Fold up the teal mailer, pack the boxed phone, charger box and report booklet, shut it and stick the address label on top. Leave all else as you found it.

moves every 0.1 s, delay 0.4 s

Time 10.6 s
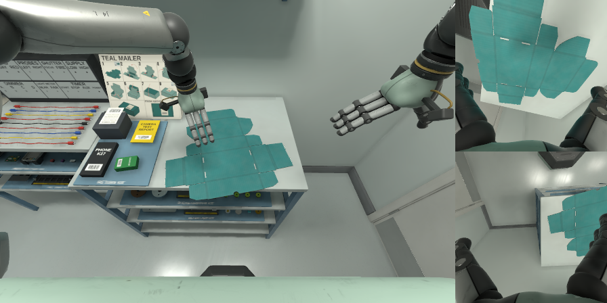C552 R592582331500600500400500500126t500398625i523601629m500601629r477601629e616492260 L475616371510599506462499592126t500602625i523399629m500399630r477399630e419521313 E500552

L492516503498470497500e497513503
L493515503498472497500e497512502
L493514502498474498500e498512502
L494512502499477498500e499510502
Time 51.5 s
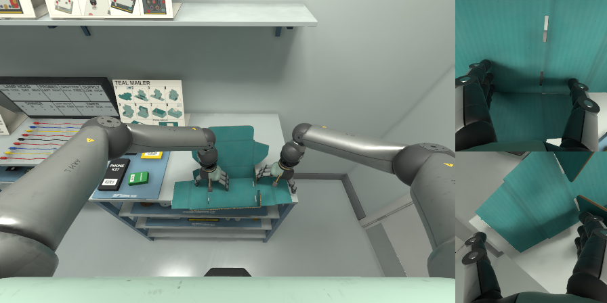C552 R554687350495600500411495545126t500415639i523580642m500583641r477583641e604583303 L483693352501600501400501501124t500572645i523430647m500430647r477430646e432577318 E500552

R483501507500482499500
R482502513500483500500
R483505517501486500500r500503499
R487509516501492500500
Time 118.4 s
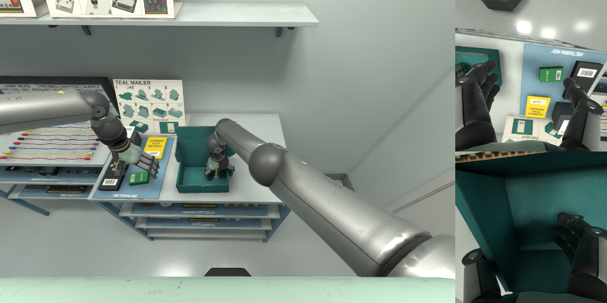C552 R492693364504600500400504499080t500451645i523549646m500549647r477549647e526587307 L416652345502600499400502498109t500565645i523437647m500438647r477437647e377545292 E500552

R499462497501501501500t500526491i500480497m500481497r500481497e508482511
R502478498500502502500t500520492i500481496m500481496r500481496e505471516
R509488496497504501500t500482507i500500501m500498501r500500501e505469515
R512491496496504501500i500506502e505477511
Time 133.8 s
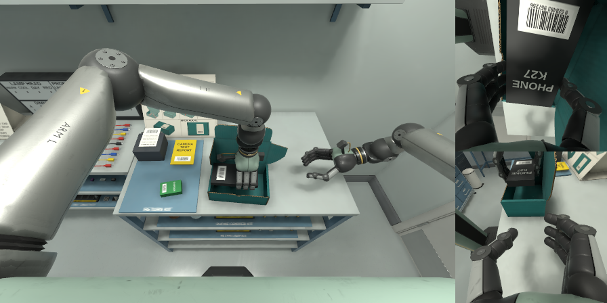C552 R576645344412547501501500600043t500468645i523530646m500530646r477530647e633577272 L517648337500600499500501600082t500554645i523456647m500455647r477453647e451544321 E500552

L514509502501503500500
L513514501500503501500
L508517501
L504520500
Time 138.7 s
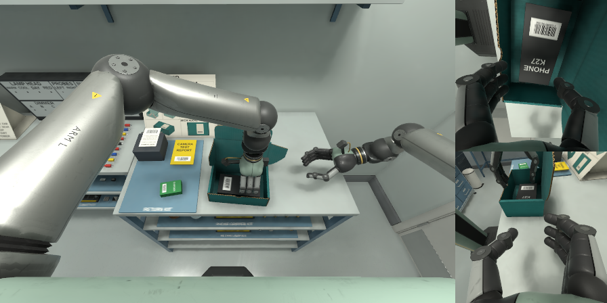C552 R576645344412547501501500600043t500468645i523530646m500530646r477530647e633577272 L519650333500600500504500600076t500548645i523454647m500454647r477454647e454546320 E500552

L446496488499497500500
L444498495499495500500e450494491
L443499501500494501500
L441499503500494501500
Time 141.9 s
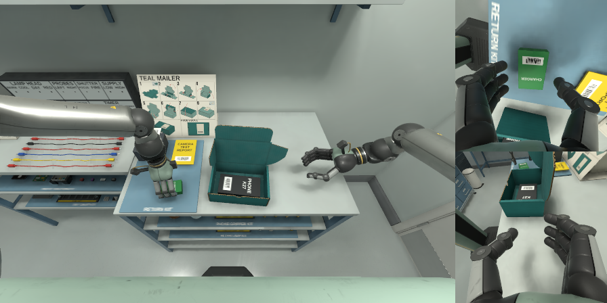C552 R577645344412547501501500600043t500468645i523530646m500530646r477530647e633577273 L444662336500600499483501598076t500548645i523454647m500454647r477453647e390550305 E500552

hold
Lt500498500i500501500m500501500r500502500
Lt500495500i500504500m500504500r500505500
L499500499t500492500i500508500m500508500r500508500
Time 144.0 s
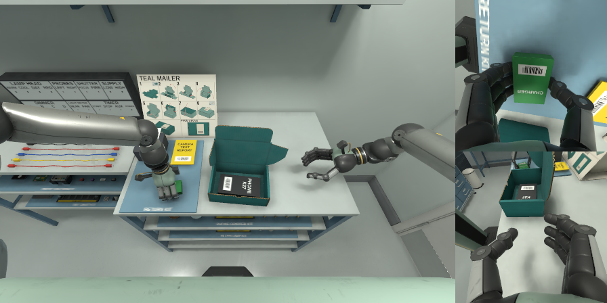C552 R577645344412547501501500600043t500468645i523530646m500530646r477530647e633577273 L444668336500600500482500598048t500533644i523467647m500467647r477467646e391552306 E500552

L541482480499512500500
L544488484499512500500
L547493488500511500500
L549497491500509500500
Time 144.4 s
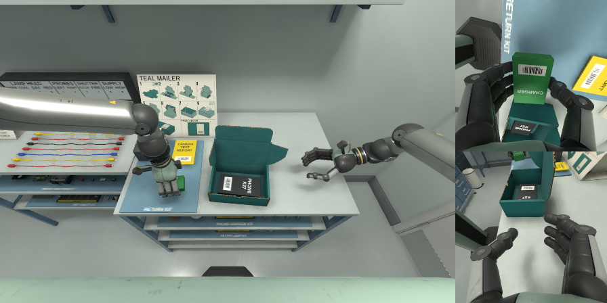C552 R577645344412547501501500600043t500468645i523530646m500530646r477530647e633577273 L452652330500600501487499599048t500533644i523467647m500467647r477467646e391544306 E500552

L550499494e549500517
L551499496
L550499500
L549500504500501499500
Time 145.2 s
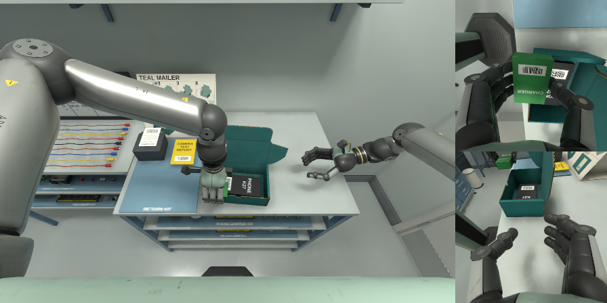C552 R577645344412547501501500600043t500468645i523530646m500530646r477530647e633577273 L494645322499600500509500600048t500533644i523467647m500467647r477467646e427541320 E500552

L508506526
L501504518
L499501508
hold
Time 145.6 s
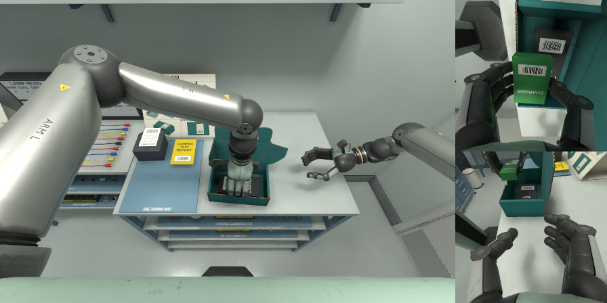C552 R576645344412547501501500600043t500468645i523530646m500530646r477530647e633577273 L512647330500600499510501600048t500533644i523467647m500467647r477467646e445544321 E500552

hold
hold
L498511498
L498524498e507512500
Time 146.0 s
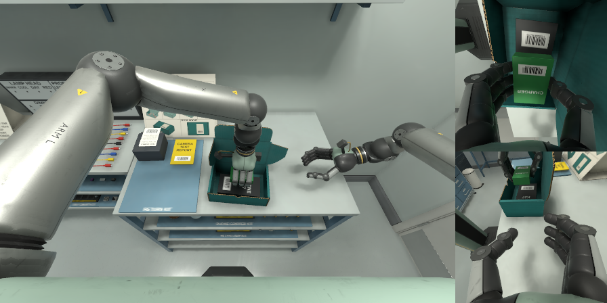C552 R576645344412547501501500600043t500468645i523530646m500530646r477530647e633577272 L515649338500600500510500600048t500533644i523467647m500467647r477467646e449545321 E500552

L498528498e508515500
L499524500
L499522498
L498518498
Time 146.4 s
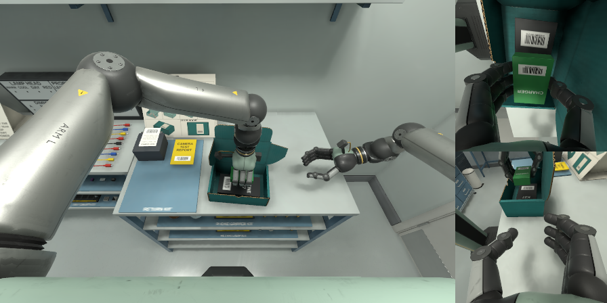C552 R576645344412547501501500600043t500468645i523530646m500530646r477530647e633577273 L515651338500600500510500600048t500533644i523467647m500467647r477467646e449547321 E500552

L498512499
L499507499t500473491i500516496m500516496r500516496
L499503499t500491498i500506499m500506499r500506499
Lt500501500i500499500m500499500r500499500
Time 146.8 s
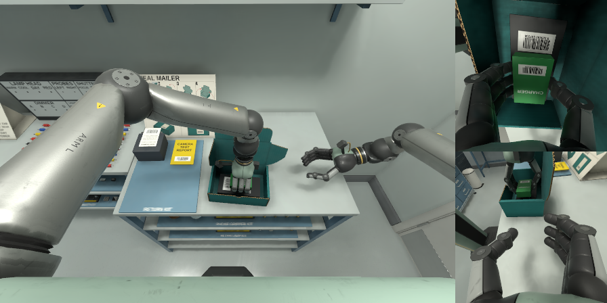C552 R576645344412547501501500600043t500468645i523530646m500530646r477530647e633577272 L514663338500600500510500600048t500533644i523467647m500467647r477467646e452554321 E500552

hold
Li500499500m500499500r500499500
Lt500500499i500499500m500499500r500499500
Lt500502500i500497500m500497500r500497500
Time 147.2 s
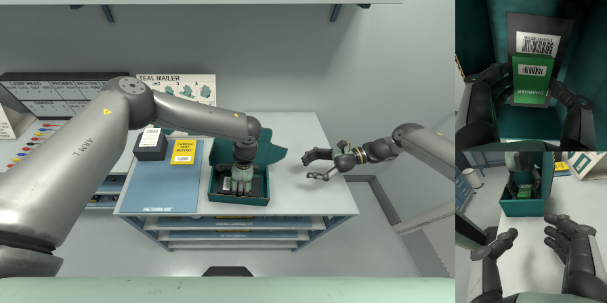C552 R576645344412547501501500600043t500468645i523530646m500530646r477530647e633577273 L514667338500600500510500600050t500534644i523467647m500467647r477467646e452556321 E500552

Lt500507500i500493500m500493500r500493500
Lt500508500r500493500
Lt500506500i500496500m500496500r500496500
Lt500503500
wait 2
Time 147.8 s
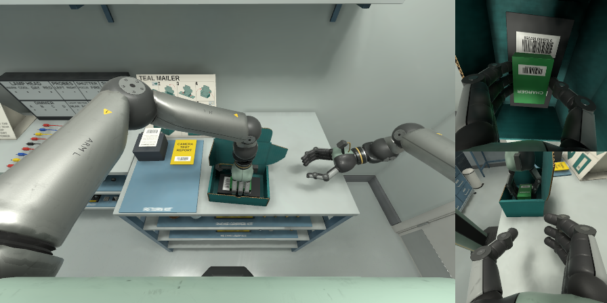C552 R576645344412547501501500600043t500468645i523530646m500530646r477530647e633577273 L514667338500600500510500600057t500537644i523463647m500463647r477463646e452556321 E500552

hold
L499485499
L499471498t500501501i500498500m500498500r500498500
L499463494t500505501i500495500m500495500r500495500
L498463487t500508500i500491500m500491500r500492500
L496467475t500511500i500489500m500489500r500489500
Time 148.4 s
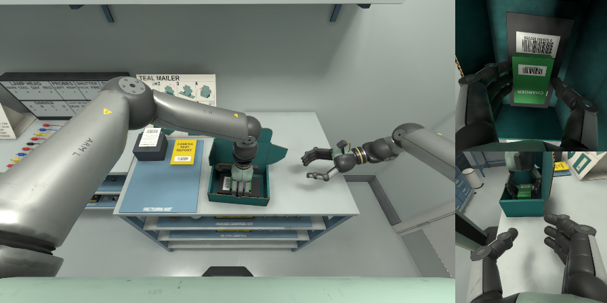C552 R576645344412547501501500600043t500468645i523530646m500530646r477530647e633577273 L514667338500600500510500600066t500543644i523459647m500459647r477459646e452556321 E500552

L490473464t500512500i500488500m500488500r500488500
L478481464t500513500i500488500m500488500r500488500
L466487469t500513500i500488500m500488500r500488500e469489499
L456493478t500514500i500488500m500488500r500488500
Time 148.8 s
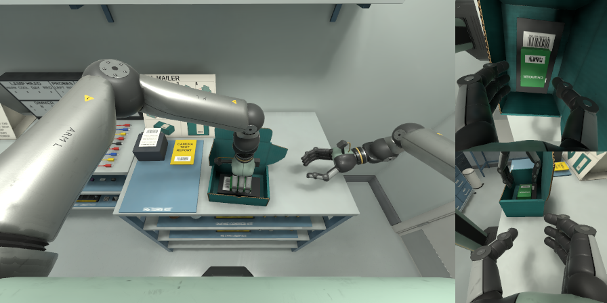C552 R576645344412547501501500600043t500468645i523530646m500530646r477530647e633577273 L514653336501600500510500600073t500546645i523455647m500455647r477455647e448548321 E500552

L450497486t500513500i500488500m500488500r500488500
L446499495t500509501i500488500m500488500r500488500
L446499501t500509499i500489498m500489498r500489498
L446499506t500512496i500490496m500490496r500489496e454495485
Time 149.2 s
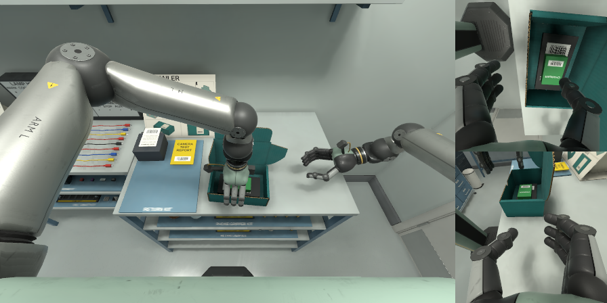C552 R576645344412547501501500600043t500468645i523530646m500530646r477530647e633577273 L505644322501600501510499600101t500559645i523441647m500441647r477441647e437542321 E500552

L448499510499499501500t500514493i500490494m500490494r500489494
L452500519499497501500t500515491i500488492m500488492r500488492
L456500527499495500500t500514491i500488492m500488492r500489492
L460500535499495500500t500510493
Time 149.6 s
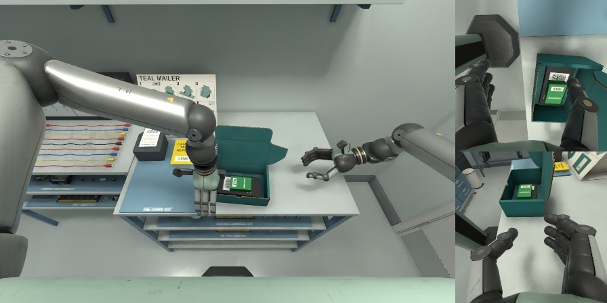C552 R577645344412547501501500600043t500468645i523530646m500530646r477530647e633577273 L483643319501600500509500600126t500572646i523426647m500426647r477426646e416540317 E500552

L466500539498495500500m500495496
L476501545499496501500i500498498e504499502
L486502550e517501510
L494502553e524503514
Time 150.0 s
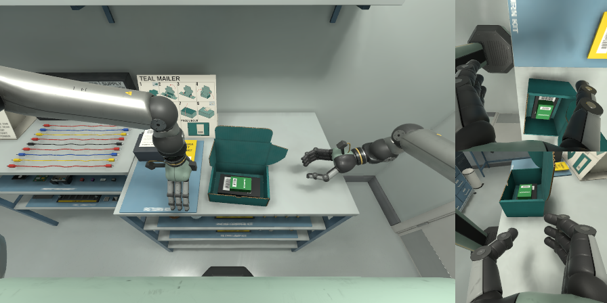C552 R577646344412547501501500600043t500468645i523530646m500530646r477530647e633577273 L462644328500600499505501600126t500586638i523414639m500414639r477414639e398540310 E500552

L496503553e530504516
L497505553e535508517
L497508551e539513517
L498518545501499500500e542521516
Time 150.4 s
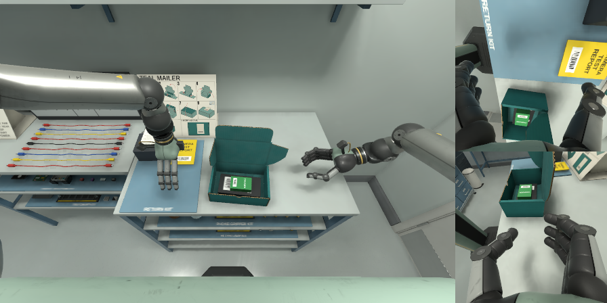C552 R577645344412547501501500600043t500468645i523530646m500530646r477530647e633577273 L451644348500600497500503600126t500592634i523409636m500409636r477410636e398539310 E500552

L499527536e541527514
L499525523501500500500
L499517513
L498509504
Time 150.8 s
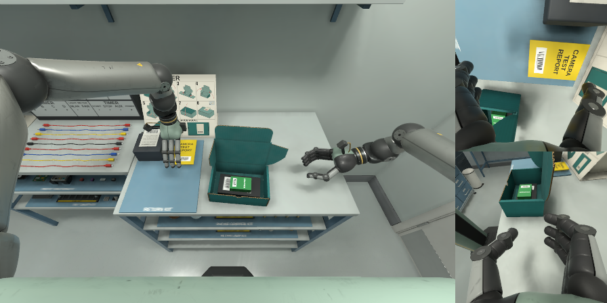C552 R577645344412547501501500600043t500468645i523530646m500530646r477530647e633577272 L450647371500600497501503600126t500592634i523409635m500409635r477409636e412542316 E500552

hold
hold
hold
L499514499
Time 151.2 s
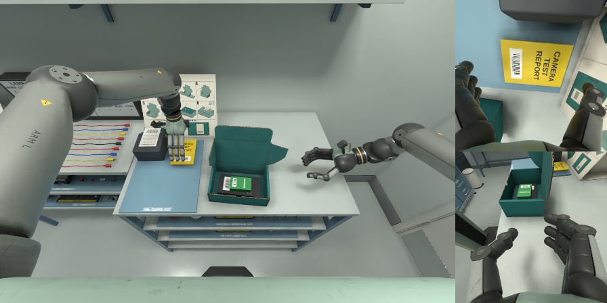C552 R577645343412547501501500600043t500468645i523530646m500530646r477530647e633577272 L450656383500600497500503600126t500592634i523409635m500409635r477409636e426552320 E500552

L500527500
L500531498e516532501
L499528499e516529500
L498521497e512521499
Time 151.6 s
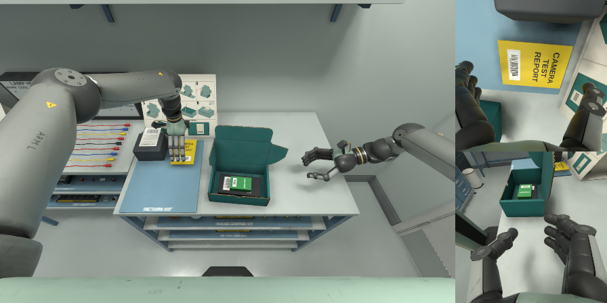C552 R577645344412547501501500600043t500468645i523530646m500530646r477530647e633577272 L450657383500600498500502600126t500592634i523409635m500409635r477409636e426552321 E500552

L500511498t500498502i500502502m500502502r500502502e510514499
L499505499t500494504i500505504m500505504r500505504e510508500
L499501500t500491506i500509506m500509506r500509506
Lt500488507i500511507m500511507r500511507
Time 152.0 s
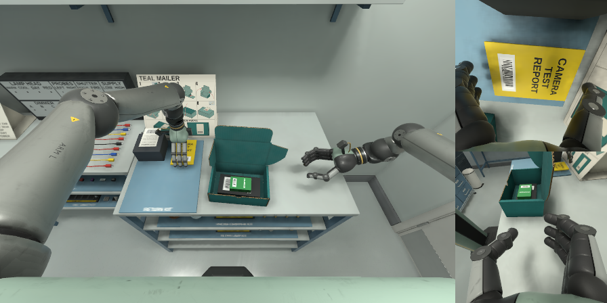C552 R577645344412547501501500600043t500468645i523530646m500530646r477530647e633577272 L450670384500600497500503600126t500592634i523409635m500409635r477409636e431563320 E500552

Lt500488507i500512507m500512507r500512507
Lt500501500i500504502m500504502r500504502
Lt500497502i500499499m500499499r500500499
Lt500496502
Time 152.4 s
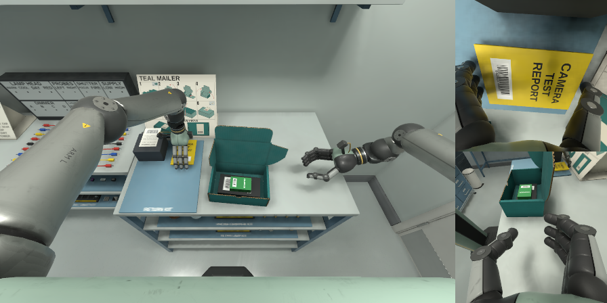C552 R577645344412547501501500600043t500468645i523530646m500530646r477530647e633577272 L450673384500600498500502600126t500589637i523413639m500413638r477413639e433566320 E500552

Lt500491505i500501501m500501501r500502501
Li500503502m500503502
L499498497i500504502
L499494496r500503502
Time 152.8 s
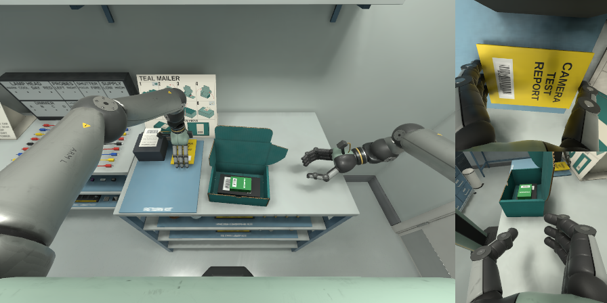C552 R577645344412547501501500600043t500468645i523530646m500530646r477530647e633577273 L450673384500600498500502600126t500587638i523419643m500420643r477420643e433566320 E500552

L499484495t500493503i500503501
L499474494t500493504r500504502
L498474495t500493503i500504502m500504502r500505502
L498480495t500492504i500505503m500505502
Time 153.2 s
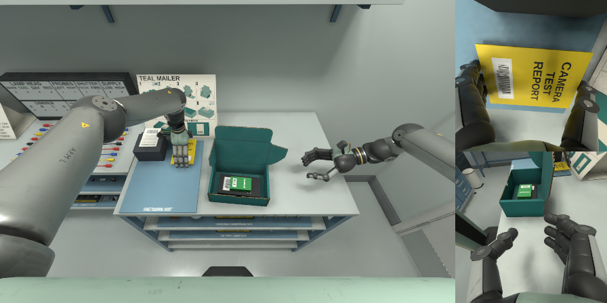C552 R577645344412547501501500600043t500468645i523530646m500530646r477530647e633577272 L450673385500600498500502600126t500585640i523419642m500419643r477419642e433566320 E500552

L499489497
Lt500491505i500506503m500506503r500506503
Lt500490505
Lt500488505i500507503r500507503
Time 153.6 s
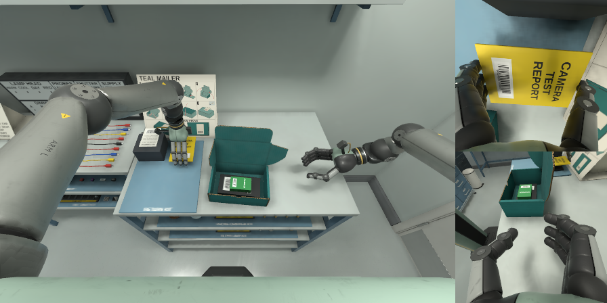C552 R577645344412547501501500600043t500468645i523530646m500530646r477530647e633577272 L450665383500600498500502600126t500584640i523419642m500419643r477419643e427559320 E500552

hold
Lt500487506i500507503m500507503
L499499497t500486506i500508503m500508503r500508503
L499499497
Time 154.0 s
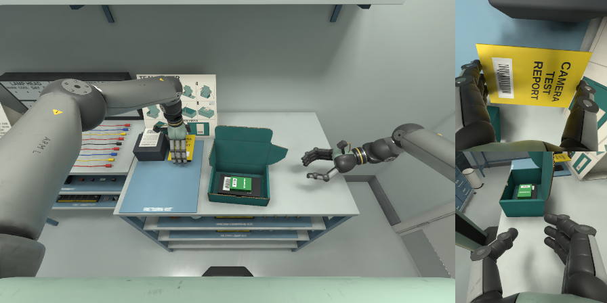C552 R577645344412547501501500600043t500468645i523530646m500530646r477530647e633577272 L450662383500600498500502600126t500584640i523419643m500420643r477420643e426557320 E500552

Lt500484506i500509503m500508503r500509503
hold
Lt500483507i500510504m500509504r500510504
hold
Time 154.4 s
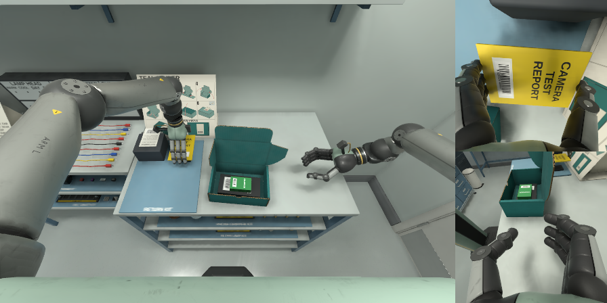C552 R577645344412547501501500600043t500468645i523530646m500530646r477530647e633577272 L450662382500600498500502600126t500583640i523420643m500420643r477420643e426557320 E500552

L499492491500497500500
L500479479500492500500
L500474471500488500500
L500478467500485500500
L500485465500483500500
L500491465500483500500
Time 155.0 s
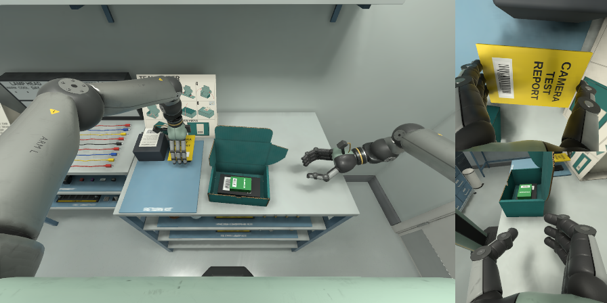C552 R577645343412547501501500600043t500468645i523530646m500530646r477530647e633577272 L450661381500600497498503600126t500583640i523420643m500420643r477421643e424556320 E500552

L500495465499483500500
L501496465499482499500
Re498502503 L501496467500482499500e483498491
L503496471500483500500e489494494
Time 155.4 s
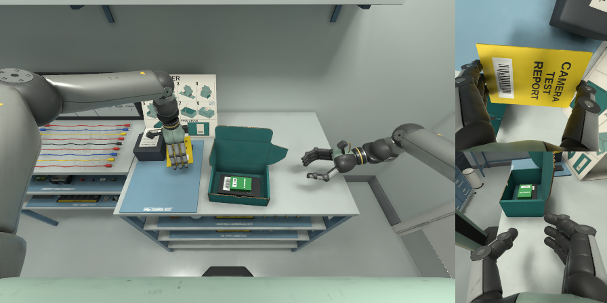C552 R577645344412547501501500600043t500468645i523530646m500530646r477530647e633577273 L451652368500600498477502597126t500583640i523420643m500420643r477421643e408550316 E500552

L505497473500483500500e494495496
L507499474499482500500e494500497
L508500476499482500500e496503499
Re498498504 L507500476500482500500e497505498
